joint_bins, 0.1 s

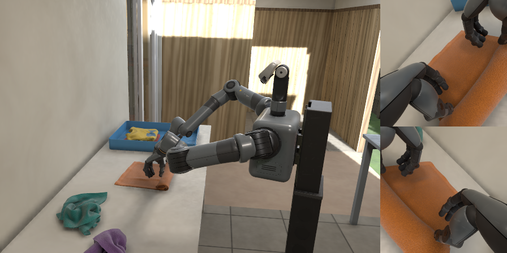R joints 100 55 -123 94 88 -19 36, 659 -153 861, -8 -1 -100, 87 49 -8, 29, tips 16 24 123, 26 70 125, 6 70 125, -15 70 121. L joints 68 41 -80 98 44 -68 81, 615 11 860, -9 -2 -100, -100 3 9, 29, tips 17 -24 124, 26 -70 124, 6 -70 125, -15 -70 121. Torso joints 622. Base. Camera -96 1387 1605, 34 -89 -30, -93 -37 3

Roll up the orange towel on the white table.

128 133 127 133 103 131 148 80 128 128 128 128 128 128 128 128 128 128 128 128 128 129 127 131 122 126 131 82 128 128 128 128 127 128 128 128 128 128 128 128 128 128 128 128
